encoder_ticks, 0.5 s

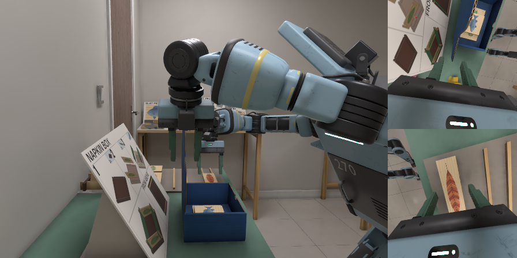R joints 102 64 -67 103 -83 86 -48, 504 -316 51, 2 30 -95, 100 -7 0, 74. L joints 137 15 -87 41 -71 101 -64, 657 153 238, -2 -25 -97, -100 7 0, 40. Torso joints 371. Base. Camera 723 748 387, -14 -98 -15, -99 14 1
3208,2774,1280,3217,1104,3030,1499,74,3601,2220,1054,2510,1241,3196,1316,40,371,0,0,2048

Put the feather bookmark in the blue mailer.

3194,2776,1247,3214,1090,2986,1486,74,3601,2220,1054,2509,1241,3196,1316,40,371,0,0,2048
